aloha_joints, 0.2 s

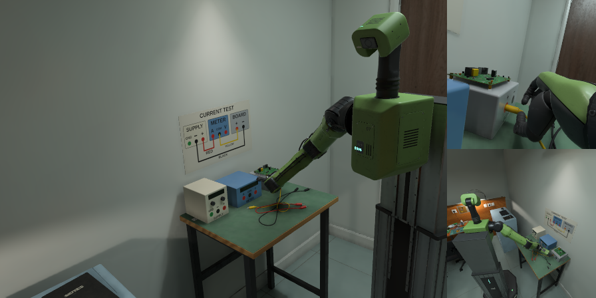R joints -27 51 57 -85 160, 28 -740 44, -24 -63 -74, -79 -32 52, 7, tips 16 31 107, 18 63 107, 6 43 70, -10 40 63. Torso joints 787. Base. Camera 869 795 801, -32 -90 -29, -93 35 -8
[-0.470, 0.898, 1.000, -1.489, 2.784, 0.07, 0.016, 0.031, 0.107, 0.018, 0.063, 0.107, 0.006, 0.043, 0.070, -0.010, 0.040, 0.063, 0.787, 0.000, 0.000, 0.000]

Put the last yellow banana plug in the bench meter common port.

[-0.691, 0.972, 1.310, -1.557, 2.859, 0.08, 0.017, 0.030, 0.106, 0.018, 0.062, 0.107, 0.006, 0.044, 0.074, -0.010, 0.040, 0.066, 0.787, 0.000, 0.000, 0.000]
